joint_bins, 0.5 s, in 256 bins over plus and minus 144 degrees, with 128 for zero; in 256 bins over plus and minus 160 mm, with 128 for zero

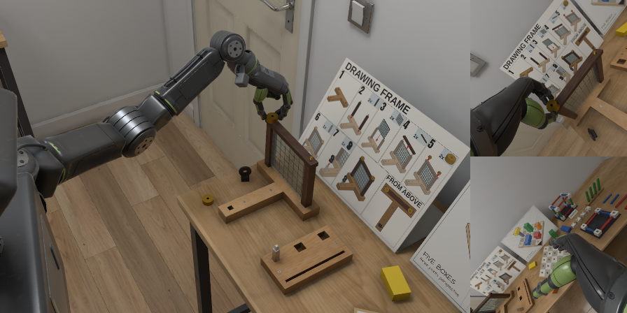R joints 9 72 9 131 -114 56 -68, 470 -266 349, 46 81 -37, 78 -57 -26, 96, tips 15 -12 123, 21 106 124, 4 106 125, -13 107 122, -28 104 102. L joints 61 35 -6 51 42 -81 -29, 636 463 199, 1 -1 -100, -98 21 -1, 22, tips 16 -29 124, 23 -68 125, 6 -64 124, -10 -42 56, -22 -42 51. Torso joints 442. Base. Camera 199 -535 1052, 24 70 -68, 94 -33 -1

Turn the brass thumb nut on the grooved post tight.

128 128 128 128 128 128 128 255 128 128 128 128 128 128 128 128 128 128 128 128 128 128 128 123 125 126 140 108 126 166 98 128 137 129 128 122 128 128 121 129 128 129 131 128 129 131 128 128 128 128
